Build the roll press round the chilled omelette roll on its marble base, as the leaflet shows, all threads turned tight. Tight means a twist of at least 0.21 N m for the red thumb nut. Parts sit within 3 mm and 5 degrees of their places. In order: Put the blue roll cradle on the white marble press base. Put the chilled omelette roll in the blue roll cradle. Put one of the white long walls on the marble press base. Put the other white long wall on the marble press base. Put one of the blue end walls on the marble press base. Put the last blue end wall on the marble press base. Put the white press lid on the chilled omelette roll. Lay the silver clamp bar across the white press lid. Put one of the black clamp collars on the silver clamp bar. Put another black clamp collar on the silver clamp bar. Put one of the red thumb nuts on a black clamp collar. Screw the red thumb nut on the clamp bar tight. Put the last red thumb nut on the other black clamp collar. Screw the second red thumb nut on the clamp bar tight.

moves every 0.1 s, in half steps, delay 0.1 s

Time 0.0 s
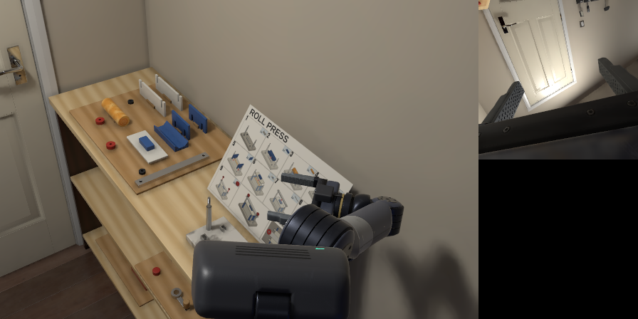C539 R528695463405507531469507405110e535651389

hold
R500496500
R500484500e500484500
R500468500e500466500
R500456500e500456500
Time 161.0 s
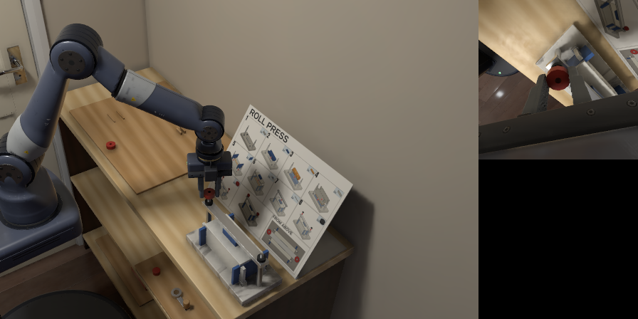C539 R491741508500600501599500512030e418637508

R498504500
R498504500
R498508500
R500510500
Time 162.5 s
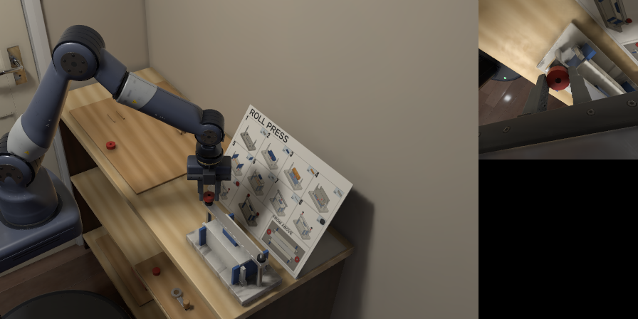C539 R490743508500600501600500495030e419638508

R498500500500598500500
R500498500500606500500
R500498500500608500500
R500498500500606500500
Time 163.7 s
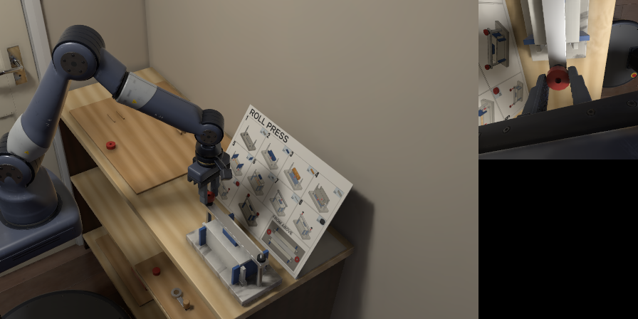C539 R490743508500600500427501432030e419638508

R500498500500608500500
R500498500500606500500
R500498500500604500500
R498498500502608500500
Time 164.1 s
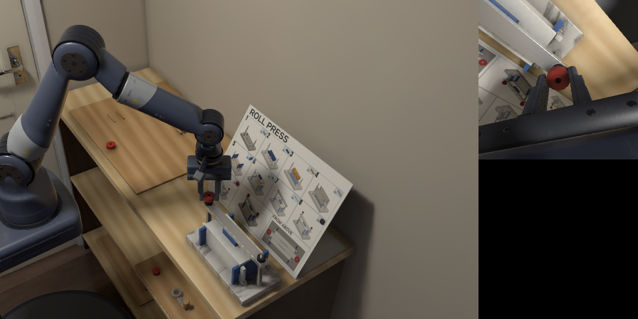C539 R490743508500600500400500506030e419638509

R498498500502608500500
R498498500500606500500
R498498500500604500500
R498498500502596500500
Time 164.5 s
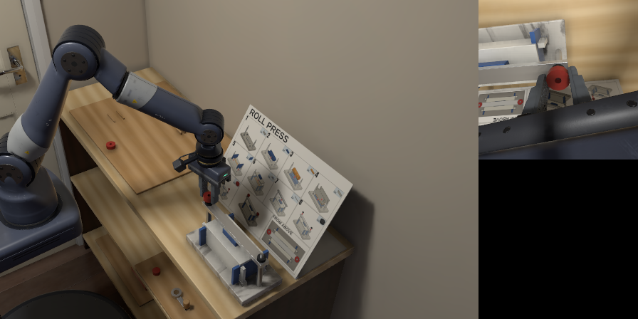C539 R491743508500600500435500576030e419638509

R498498500502576500500
R498498500500544500500
R498498500500516500500
hold
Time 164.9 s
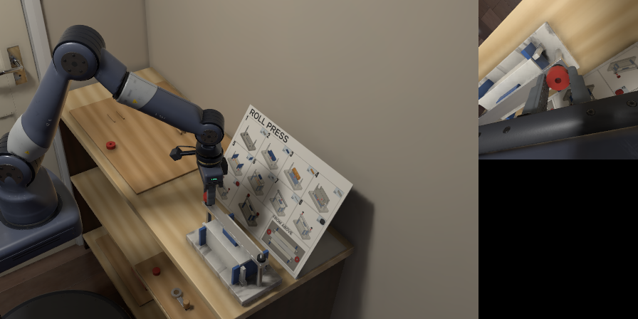C539 R491743508500600500476500597030e419638509

hold
R498498500502484500510
R498498500502464500500
R498498498500434500500
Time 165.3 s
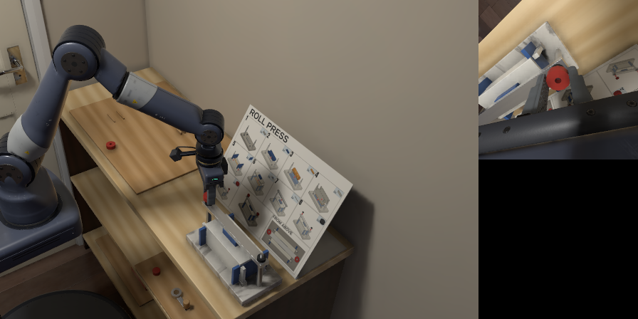C539 R491743508500600501468500595035e419638509

R498498498500408500500
R498498500500398500500
R500500500500394500500
R500500500500394500500
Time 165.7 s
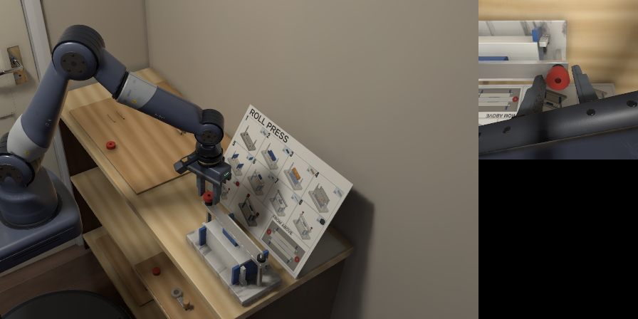C539 R490743508500600500416500554040e419638508

R498500500500392500500
R498498498500394500500
R498498498500394500500
R500498500500394500500
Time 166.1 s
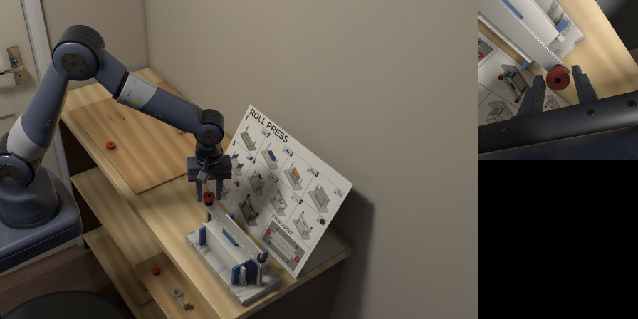C539 R490743508500600500403500476040e419638508

R500500500500392500500
R498500500500394500500
R498500500500394500500
R498498500500394500500
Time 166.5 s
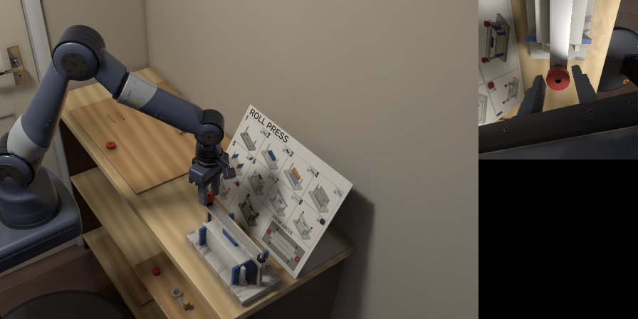C539 R490743508500600500450500414040e419638508

R500498500500392500500
R500498498500394500500
R498500498500394500500
R498500500500394500500
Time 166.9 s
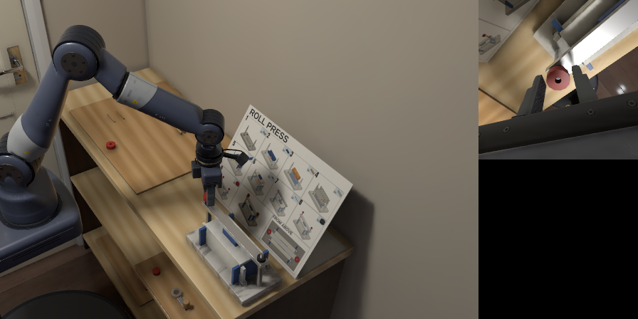C539 R490743508500600501528501404040e419638508

R498498500500394500500
R500498500500396500500
R500500500500392498500
R498500500500394498500
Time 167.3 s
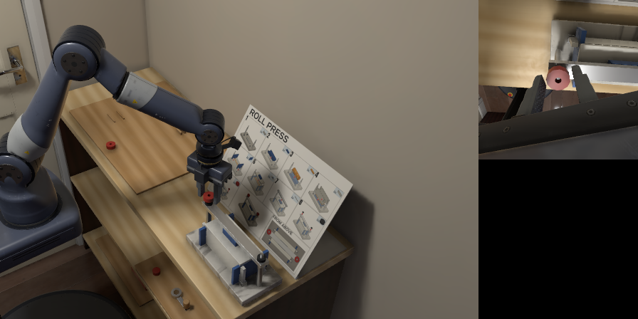C539 R491743508500600501588500453040e420638508

R498498498500398500500
R498498498500422500500
R500500500500450500500
R500498500500476500500
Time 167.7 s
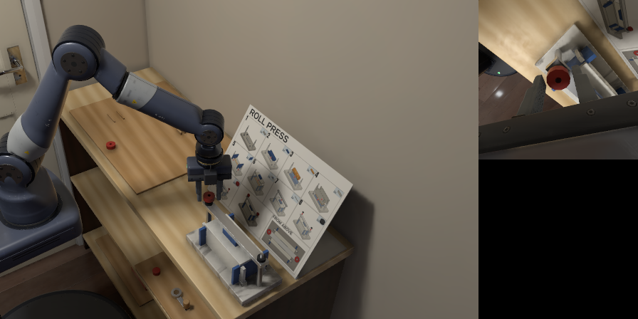C539 R490743508500600501599500517040e419638508

R498498500500492500500
hold
R498500500500500500460
hold
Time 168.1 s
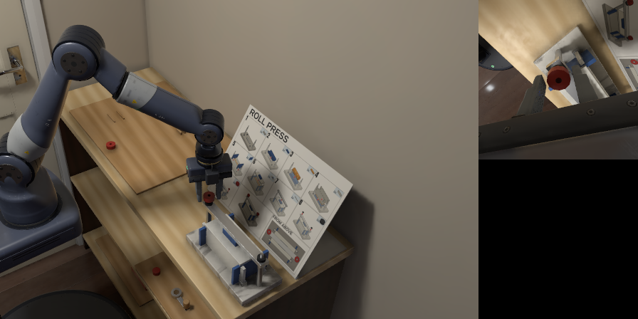C539 R490743508500600501597500524040e419638508

hold
hold
hold
hold
R500500498500534500500
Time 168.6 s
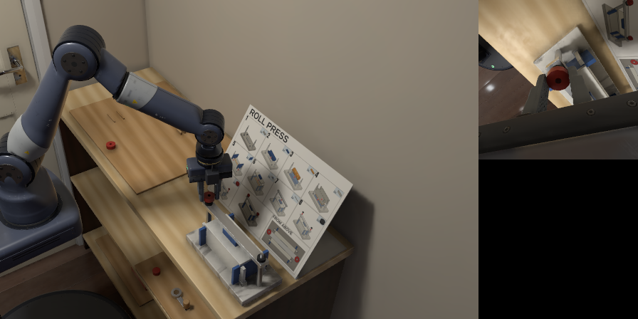C539 R490743508500600501597500524030e419638508

R500500498500570500500
R500500498500590500500
R498500498500602500500
R498500498500608500500
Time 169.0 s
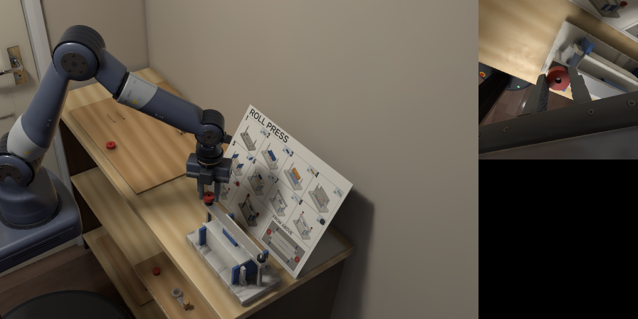C539 R490743508500600501596500472030e420638508

R498500498500610500500
R498500498500610500500
R498500498500610500500
R498500498500610500500
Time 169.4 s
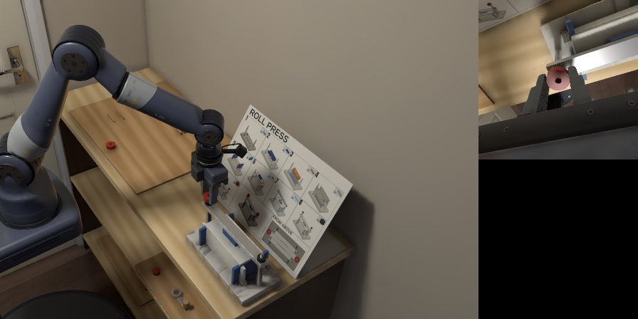C539 R491743508500600501544501410030e419638508

R498500498500610500500
R498500498500610500500
R498500498500610502500
R498500500500608502500
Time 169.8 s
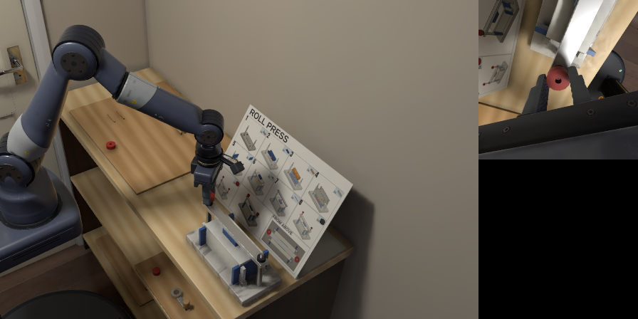C539 R491743508500600501465501406030e419638508

R498500500500610500500
R498500500500610500500
R498500500500610500500
R498500500500610500500
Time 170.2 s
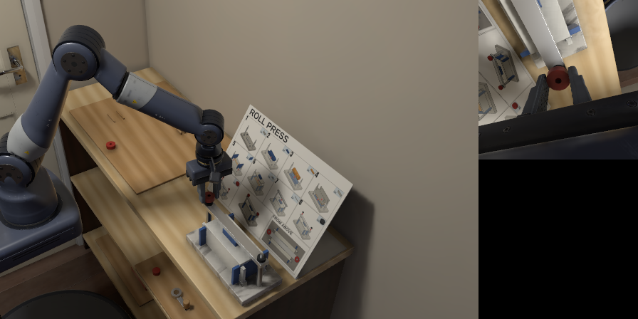C539 R490743508500600500407500463030e419638508

R498498500500608500500
R498498500502610500500
R498498500502610500500
R498498500500612500500
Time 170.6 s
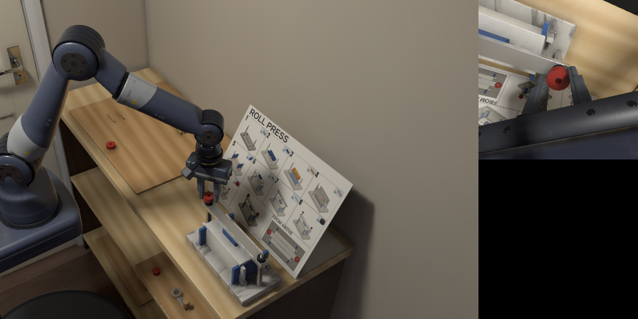C539 R490744508500600501410500543030e419638508

R500498500500606500500
R500498500502598500500
R500498500502580500500
R500498500502548500500
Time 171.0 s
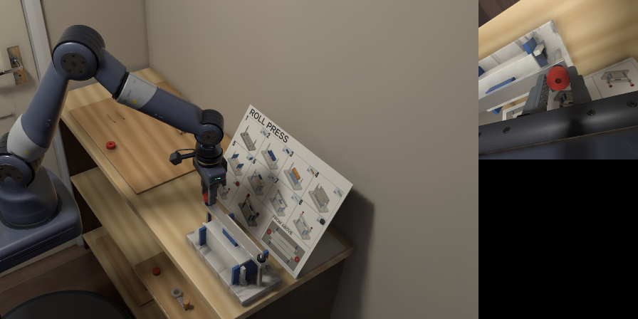C539 R490744508500600500463500593030e419638508

hold
hold
hold
R500498500502484500510
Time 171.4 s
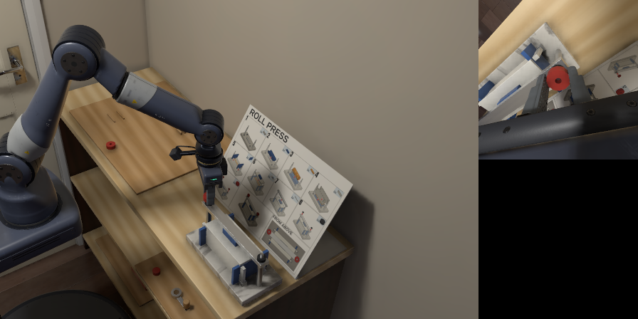C539 R490744508500600500476500597030e419638508

R500500500502466500500
R498500498500438500500
R498500498500410500500
R498498500500400500500
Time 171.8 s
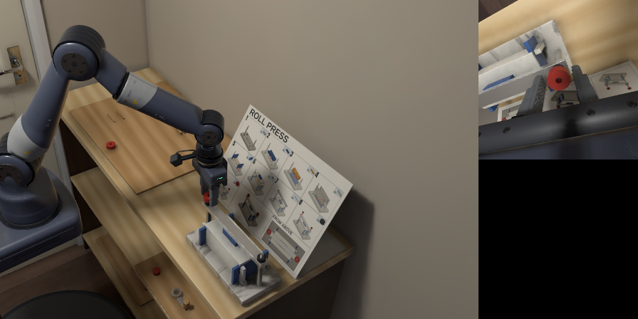C539 R490744508500600500444500583040e420638508

R498500500500396500500
R498500500500394500500
R500500500500398500500
R500498500500396500500
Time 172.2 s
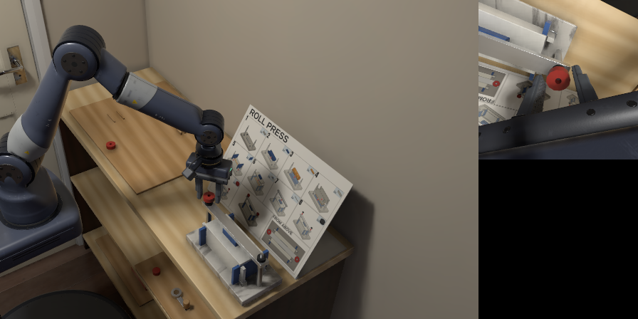C539 R490744508500600501402500519040e420638508

R498498500500398500500
R498498500500396500500
R498500498500396500500
R498500498500394500500
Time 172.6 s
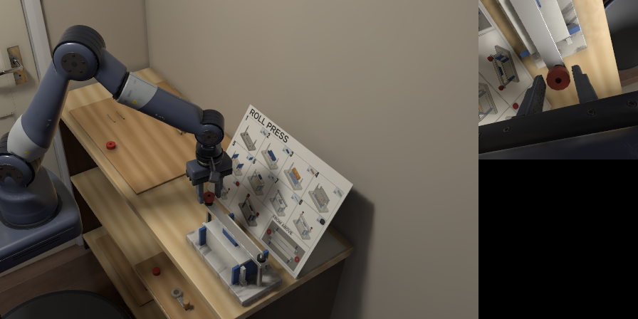C539 R490744508500600500416500445040e420638508

R498500500500394500500
R500498500500396500500
R500498500500396500500
R498498500500396500500
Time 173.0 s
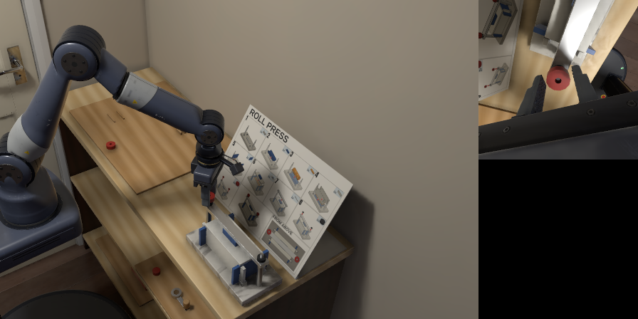C539 R491744508500600501480501402040e420638508

R498500500500396500500
R500500498500396500500
R500500498500396500500
R498498500500394500500
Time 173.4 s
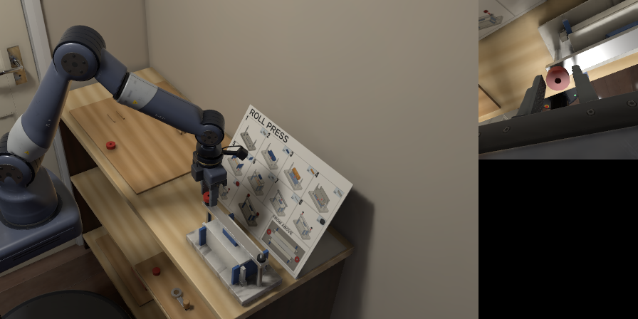C539 R491744508500600501554501416040e420638508

R498498500500400498500
R498498500500424498500
R498500500500452500500
R500500500500478500500
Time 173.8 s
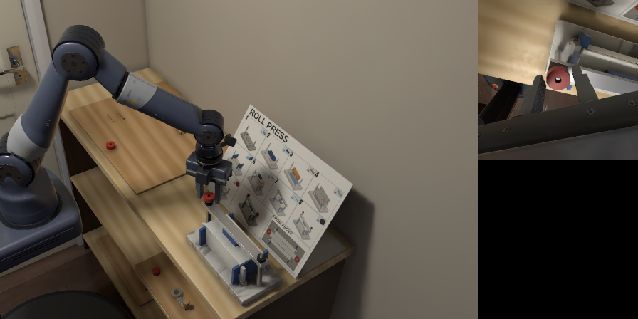C539 R490744508500600501594500466040e419638508

hold
R498498498500498500500
R498498498500500500460
hold
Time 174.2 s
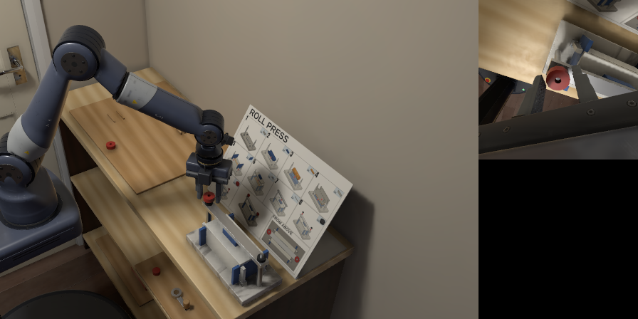C539 R490744508500600501596500472040e420638508

hold
hold
R500500500500506500500
R500500500500532500500
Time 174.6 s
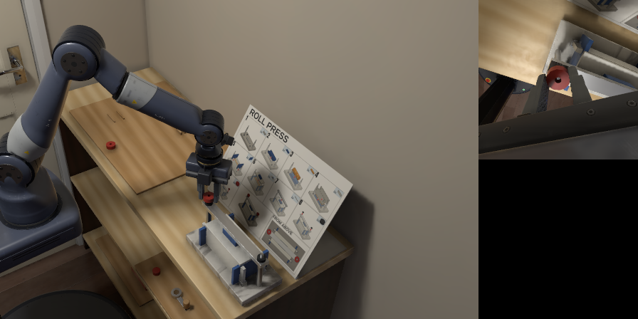C539 R490744508500600501596500471030e419638508

R500500500500562500500
R500500500500588500500
R500500500500602500500
R500500500500606500500
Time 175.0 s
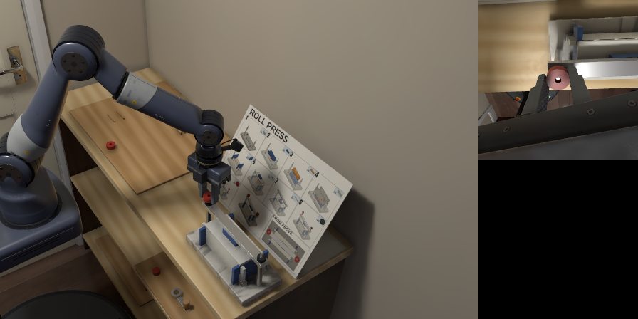C539 R490744508500600500569500428030e420638508

R500500500502604500500
R500500500502608500500
R500500500502608500500
R500500500502606500500
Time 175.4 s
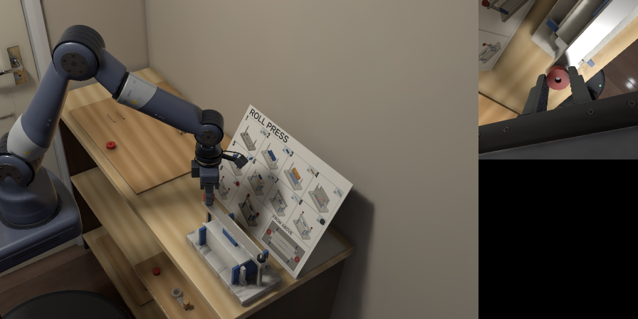C539 R490744508500600500497500400030e419638508

R500500500502608500500
R500500498502606500500
R500500498502608500500
R500500498502606500500
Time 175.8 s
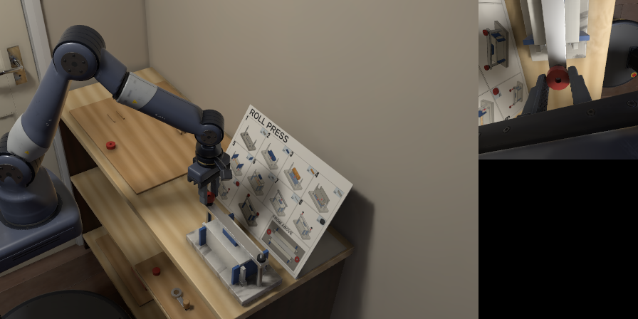C539 R490744508500600500427500432030e420638508

R500500498500608500500
R500498498500606500500
R500498498500608500500
R500498498500606500500
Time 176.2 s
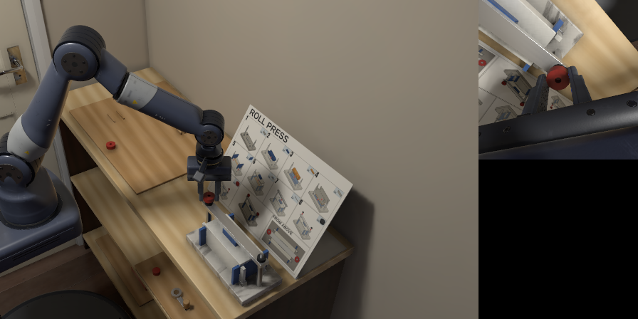C539 R490744508500600501400500506030e420638508

R500498498500606500500
R498498498500606500500
R498498498500606500500
R498498498500594500500
